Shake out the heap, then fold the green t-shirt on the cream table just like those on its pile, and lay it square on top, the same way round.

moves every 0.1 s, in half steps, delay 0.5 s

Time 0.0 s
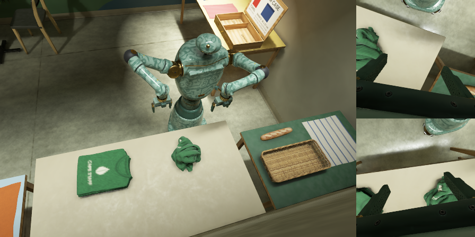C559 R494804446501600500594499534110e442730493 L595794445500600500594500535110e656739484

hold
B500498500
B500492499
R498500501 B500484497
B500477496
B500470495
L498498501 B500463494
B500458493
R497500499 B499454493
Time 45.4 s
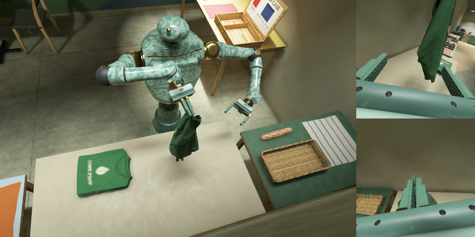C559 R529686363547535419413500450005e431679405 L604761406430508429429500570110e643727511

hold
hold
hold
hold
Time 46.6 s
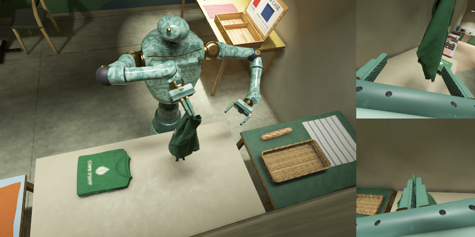C559 R529686363547535419413500450005e431679405 L604761406430508429429500570110e643727511

hold
hold
hold
hold
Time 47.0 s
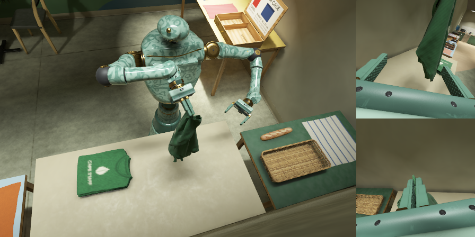C559 R529686363547535419413500450005e431679405 L604761406430508429429500570110e643727511

hold
hold
hold
hold
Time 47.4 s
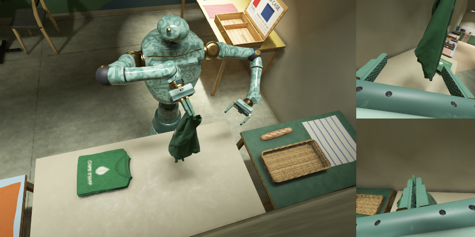C559 R529686363547535419413500450005e431679405 L604761406430508429429500570110e643727511

hold
hold
hold
hold
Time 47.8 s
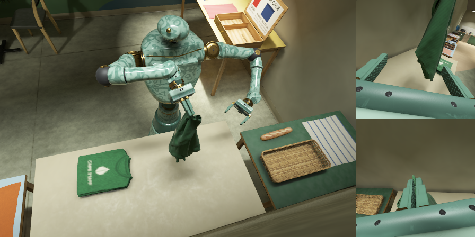C559 R529686363547535419413500450005e431679405 L604761406430508429429500570110e643727511

hold
hold
hold
hold
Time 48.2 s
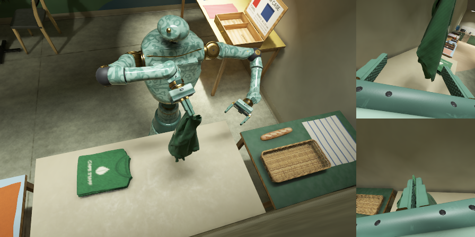C559 R529686363547535419413500450005e431679405 L604761406430508429429500570110e643727511

hold
hold
hold
hold
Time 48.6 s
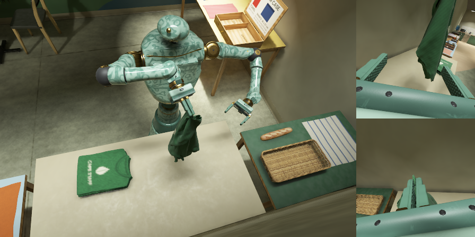C559 R529686363547535419413500450005e431679405 L604761406430508429429500570110e643727511

hold
hold
hold
hold
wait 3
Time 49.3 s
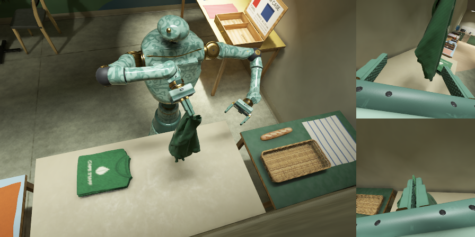C559 R529686363547535419413500450005e431679405 L604761406430508429429500570110e643727511

hold
hold
hold
R500496500500502500500 L497500502
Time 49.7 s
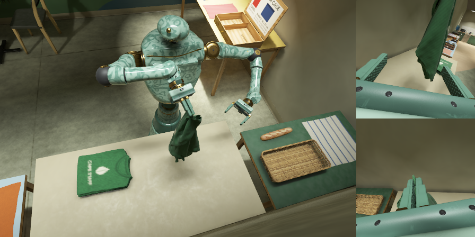C559 R529686363547535419413500450005e431679405 L604761406430508429429500570110e643727511

R499494498502506499500 L493500504500500500497
R499490498502512496500 L490500506
R497488499503518493500 L485502509499498498500
R497484499503524493500 L481502511499496498500
R497482499505526492500 L478502513500496500495
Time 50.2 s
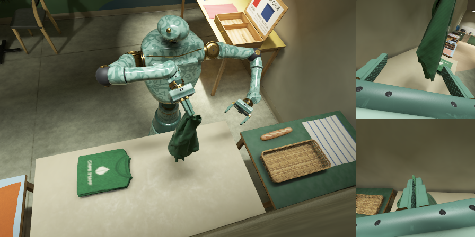C559 R529686363547535419413500450005e431679405 L604761406430508429429500570110e643727511

R499480498505528492500 L478500513500496500500
R498482497507528491500 L478502513502496499497
R496482498507528491500 L478502513502496499500
R496484498505528492500e538468521 L478502513500496500497
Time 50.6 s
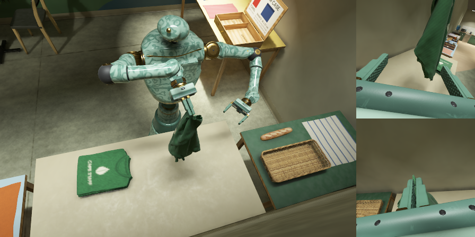C559 R528684362540535415409504459005e434676406 L601762407431509428428500570107e643727512

R497482499505528492500e540462527 L478500513500496500500
R497480499505526492500e540462532 L478500513500496500500
R497482499505526492500 L477500512500496500500
R496482500507528491500 L477502512500496500495
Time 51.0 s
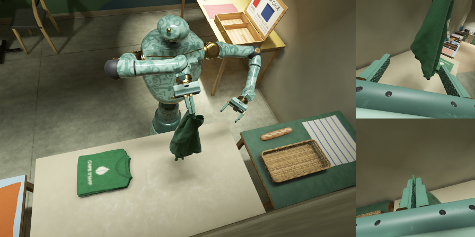C559 R528680361524537410403511478005e442670409 L596762410433509426426500567099e643725514

R497482499507528491500 L478502511500496500500
R497482499505528492500 L478502513500496500497
R497484499505528492500 L478502513
R497482502505526492500 L478500513500496500500
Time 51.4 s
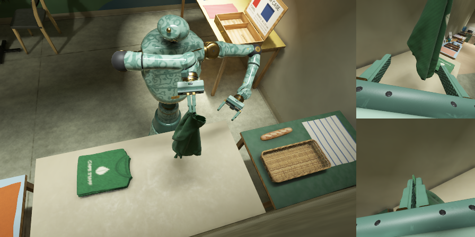C559 R528677361508539408401516498005e450663414 L592762412436509424424500565096e643724516

R497484502505524492500 L478500511
R498486501505522492500 L480500510500498500500
R497490499504518495500 L486500508500498500500
R498494501501510497500e514500508 L492500507500498500497e497508507
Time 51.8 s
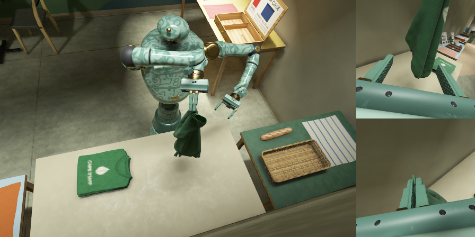C559 R527673360492543410404522519005e459660418 L587763415438509422422500562088e643723517

hold
hold
hold
hold
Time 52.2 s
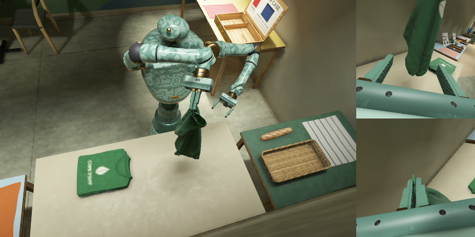C559 R527671360480548414410526536005e467658422 L583763417440509421420500561088e643723518

Le499508505
L500500500
hold
R498498501 Le497512507
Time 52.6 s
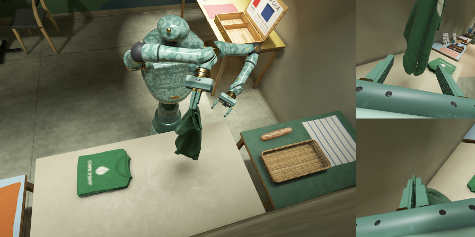C559 R527670361478548415411526538005e469658423 L582763417440509420420500560085e643724519

hold
Le495518510
hold
L501500502e495518515
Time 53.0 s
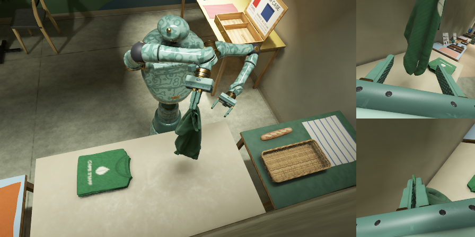C559 R527670360478548415411526538005e470658423 L582764417440509421420500560085e642725519

Le494520513
hold
L500498500e493518509
Le493520511
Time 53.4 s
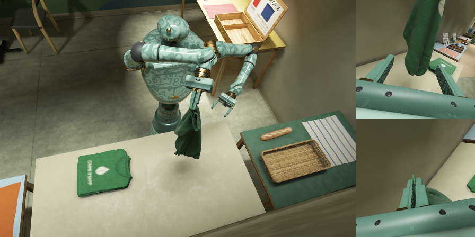C559 R527670360478548415411526538005e469658423 L582763417440509421420500560085e642727521

hold
Le493516509
hold
R498496501502504499500 L497498502498498501497e493518511
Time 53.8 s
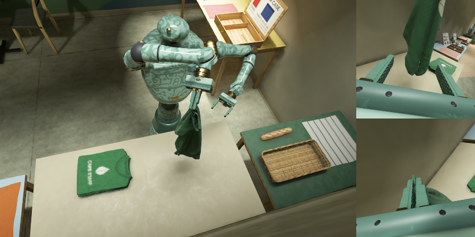C559 R527670360478548415411526538005e469658423 L582763417440509421420500560085e641730523

R498490501504516495500 L488500507e489524513
R499486503505524492500 L481502511500496500500
R500484504503524493500 L483500510
R499488503502518496500 L485500509500496500500
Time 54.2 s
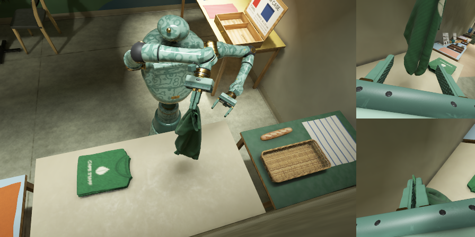C559 R527670360478548415411526538005e469658423 L582763417440509421420500560085e639734525

R498492501502512496500 L487500505
R497496499501508497500 L490500503500500500497
R498496501 L497500502499500498497
hold
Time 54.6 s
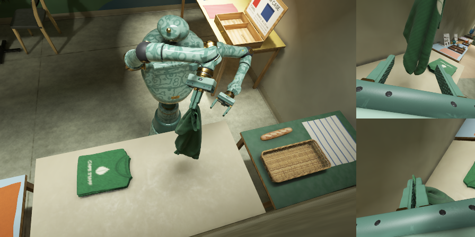C559 R527668360470551419417528549005e475659425 L580764419441509419419500559082e637739528

R499498503 L500498500500500500500
hold
hold
hold
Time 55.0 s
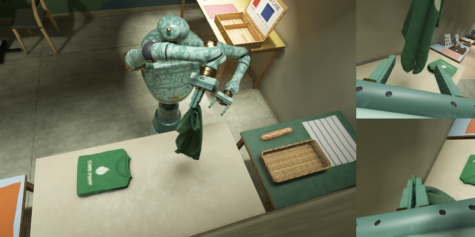C559 R526667360465553423422529556005e481660427 L578764420442509419418500558079e636741529

hold
L499500503
hold
R497498499
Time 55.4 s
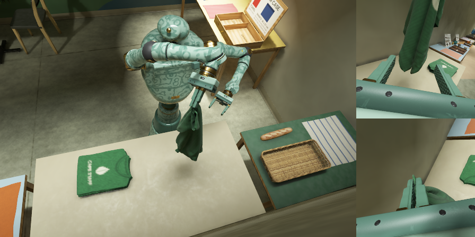C559 R527667361465552423422529556005e481660428 L578764420443509419418501558079e636741529

R493498500
R490500499
R491500501
hold
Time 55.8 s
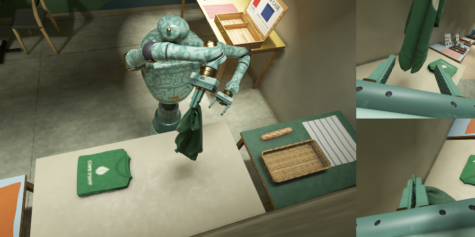C559 R527667361465553423422529556005e481660428 L578764420443509419418500558079e636741529

hold
hold
hold
hold
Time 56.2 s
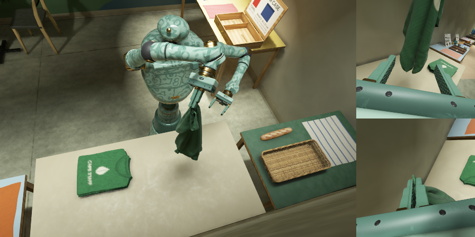C559 R525667360465552423422529555005e480660427 L578764420443509419418501558079e636741529

hold
hold
hold
hold
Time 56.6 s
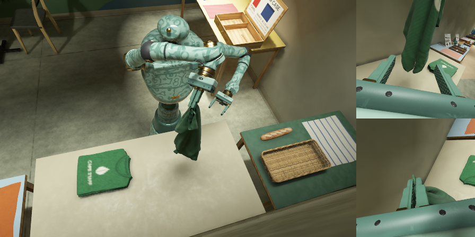C559 R525667360465553423422529556005e480659427 L578764420443509419418501558079e636741529

hold
hold
hold
hold
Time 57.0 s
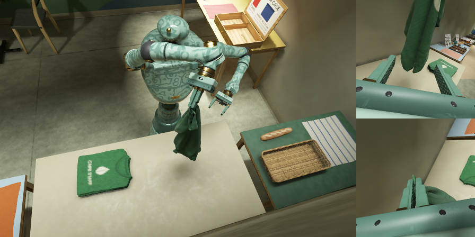C559 R525667360465553423422529556005e480659427 L578764420443509419418501558079e636741529

hold
hold
hold
hold
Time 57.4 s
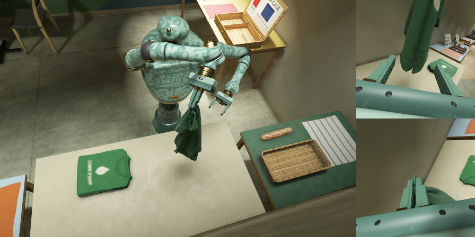C559 R525667360465553423422529556005e480659427 L578764420443509419418501558079e636741529

hold
hold
hold
hold
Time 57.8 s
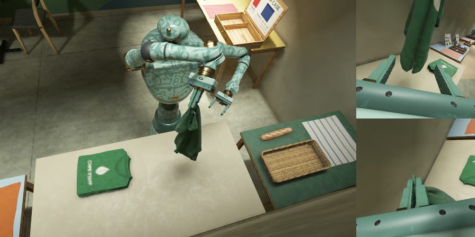C559 R525667360465553423422529556005e480659427 L578764420443509419418501558079e636741529

R500498500501502497500 L497502499
R501500502501504495500 L492504498502498499500
R504502502504506491500 L486508497503496498500
R505504504503506486500 L481514495503496498496
R506504506503508482500 L474518492503496498500
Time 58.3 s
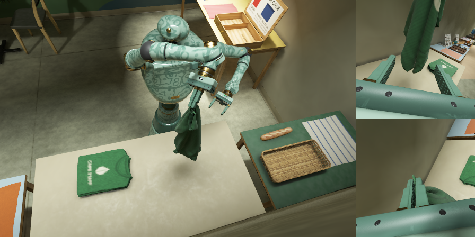C559 R525667360465553423422529556005e480659427 L578764420443509419418501558079e636741529

R508506505504510479500 L470518492505494497500
R508506505505510478500 L470520492505494497500
R508506505505510478500 L470522492505494497495
R508506505504510479500 L470520492505494497500
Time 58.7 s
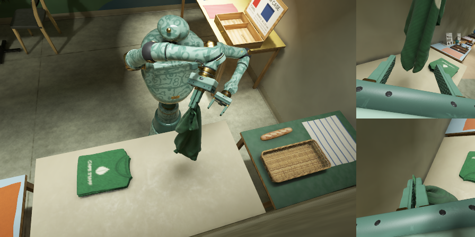C559 R526667360465556425425532558005e481660427 L576765419444511418417500556079e636742529

R509506504504510479500 L470520492506494499500
R509506504504510479500 L470520492506494499500
R508506505505510478500 L470520492505494497495
R509506507505510478500 L470522492507494496500
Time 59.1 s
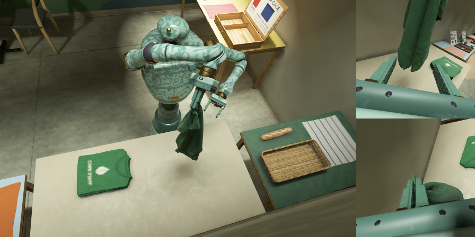C559 R527669361469563429435540564005e483661427 L570770417448514416415500553070e634749526

R508506505505510478500 L470522492507494496500
R509504504504510479500 L470520492505494497500
R509504504504510479500 L472520491505494497496
R509504504505510481500 L474518492505494497500e469538491
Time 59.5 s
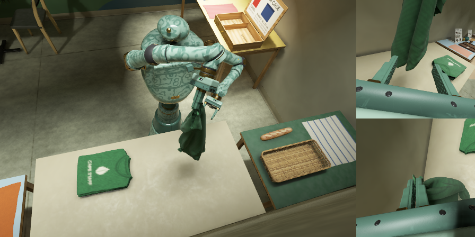C559 R529670362473569432445547569005e484663426 L564774415451518414413499549070e631757523

R507504503504508484500 L478516495503496498500e471534494
R505502504502506487500 L483512499
R502500503502504492500 L490506499502498499500
R501498502 L495502499
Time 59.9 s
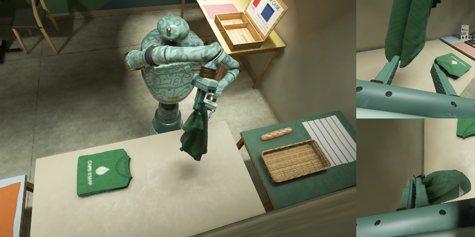C559 R532672363481575437459552575005e484664425 L557779413456523413411500545061e626765519

R501500502
hold
R498498501499500498500
R498498501
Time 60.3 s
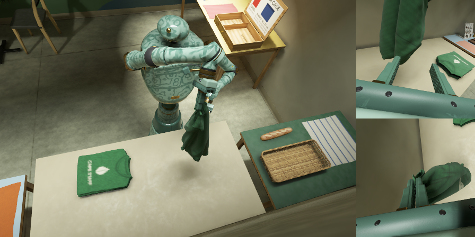C559 R533673363486579440469554578005e484664424 L553782412459525412409500543061e620772517

hold
hold
hold
hold
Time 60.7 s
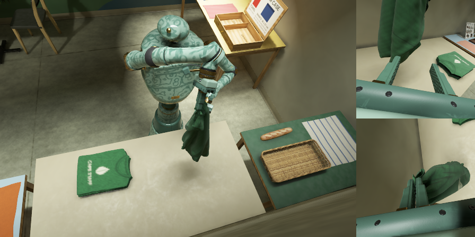C559 R533673363486579441470554579005e484665424 L553783412459526412409500542061e619773517

hold
hold
hold
hold
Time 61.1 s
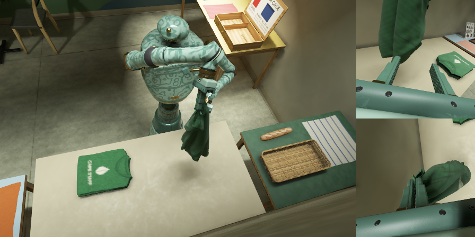C559 R533673363486579440470554579005e484664424 L552782412459526412409500542061e619773517

hold
hold
hold
hold
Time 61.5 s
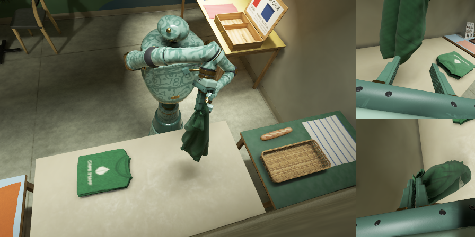C559 R533673363486579440470554579005e484664424 L553782412459526412409500542061e619773517

hold
hold
hold
hold
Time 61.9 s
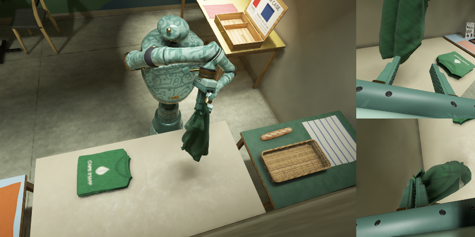C559 R533673363486579440470554579005e484664424 L553783412459526412409500542061e619773517

hold
hold
hold
R500498500498498501500 L503500501
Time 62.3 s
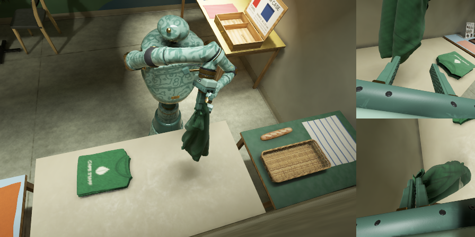C559 R533673363486579440470554579005e484664424 L553783412459526412409500542061e619773517

R500496500498494504500 L504500500500502500500
R498494501494490506500 L506502499500504500500
R498492501493486509500 L508502498498506501500
R498490501493480511500 L511504498498508501500
R500490500491478512500 L513504499498510504500
R500490500489476513500 L515506498498510504500
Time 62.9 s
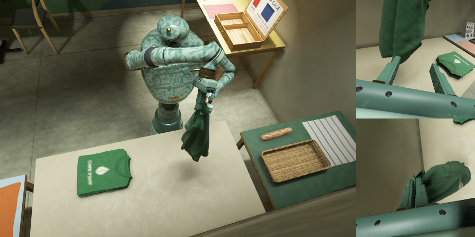C559 R533673363486579440469554578005e484664424 L553783412459526412409500542061e619773517

R499490498489476513500 L514504496497508502500
R499488498489476513500 L514504496498508501500
R499488498489478513490 L514504496498510501503
R498490501490478515500 L515506498498510501500
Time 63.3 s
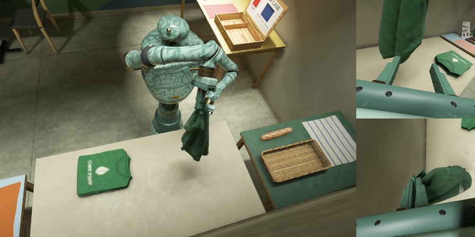C559 R533671363488575434456555571005e480663423 L555783411455525414411500546061e623770516

R500490500490476515500 L515504498497508502500
R500490500492476514500 L515504498497508502500
R498490501491476512500 L514504496498510501500
R500490500489476513500 L514504496498510501500
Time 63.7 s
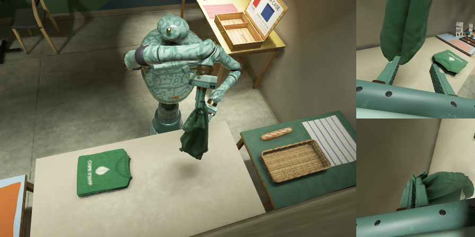C559 R533669363493568427439555557005e474661422 L558784410449523417415499552062e627765515

R500490500489476513500 L515506498497508502500
R501490502490476515500 L515506498497508502500
R501490502490476515500 L513504499499510503500
R501490502489476513500 L515502498499510503500
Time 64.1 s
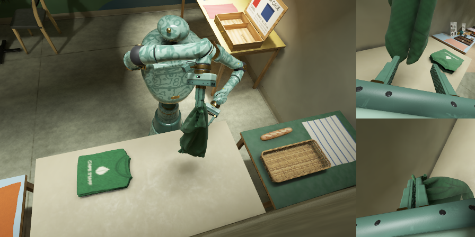C559 R533668363498563422425551542004e469660421 L562786410443520420418499558064e631760513

R500490500491476512500 L517504497498508501503
R500490500491476512500 L514506496497508502500
R500490500490476515500 L513506499497510502500
R499490503490476515500 L515504498498510501500
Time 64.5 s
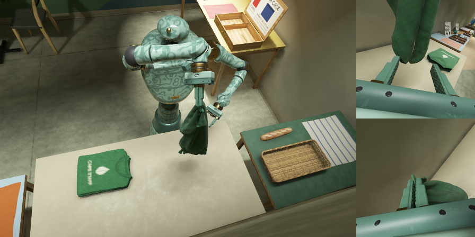C559 R533666363505557418415546527004e463660419 L564787409439518423422499562064e634755511

R502490503489476513500 L517504497498508501500
R501490502489478513500 L515504498497508502500
R501492502489478513500 L513504499497508502500
R499490503489476513500 L514504496498510501500
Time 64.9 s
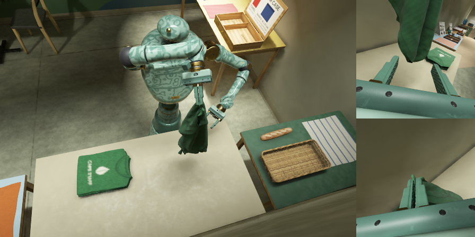C559 R534664363515552416407537506004e458660418 L568788408433515427426499568067e636752508

R499492503490476515500 L514506496498510501500
R499492503490476515500 L515506498499508503500
R501492502489476513500 L516506500499508503503
R501490502489476513500 L516504500498510501500
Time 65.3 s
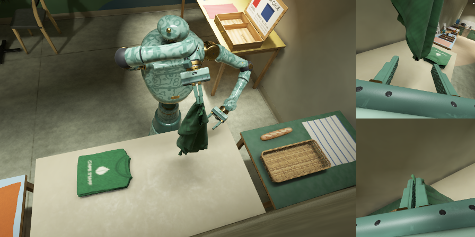C559 R534662363524548415404527488004e453661416 L572789408428513432431499572067e637750505

R502492503492476514500 L515504498497510502500
R499492503491478512500 L514504496497508502500
R499494503492482510500 L511502498498506501500
R499494503495488508500 L506502499
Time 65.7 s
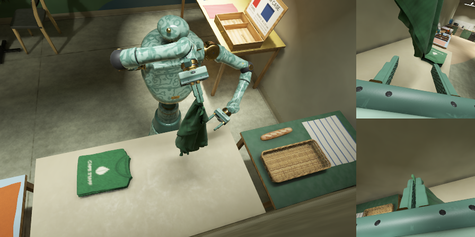C559 R534661363534544417406515470004e448662415 L575790407424512436436499577067e638749503

R499496503496492505500 L504502500498502501500
hold
hold
R500498500 L500498500
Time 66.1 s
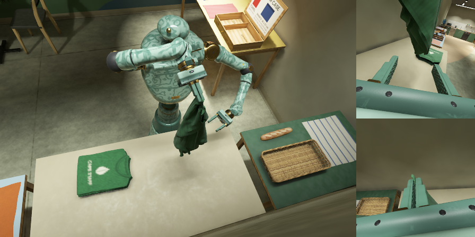C559 R534659363543542420411504454004e444664413 L578791407420509441441500581070e637750500

hold
hold
hold
hold
